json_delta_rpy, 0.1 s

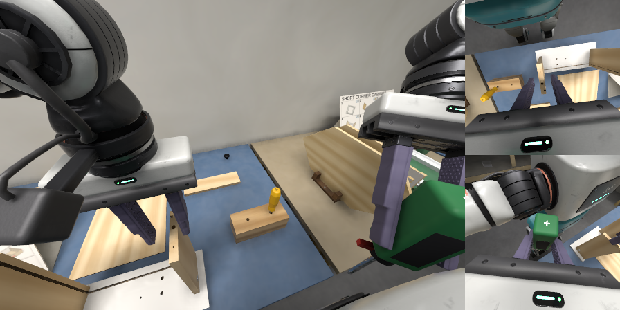R 159 -240 376, -54 46 -70, 64 77 0, 42. L 301 42 300, 0 0 -100, 2 100 0, 44. Base. Camera 151 -26 566, 73 -23 -64, -30 -95 0

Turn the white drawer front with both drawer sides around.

{"right": {"grip": 0.25}, "left": {"position": {"x": 0.4, "y": -0.7, "z": -11.0}}}
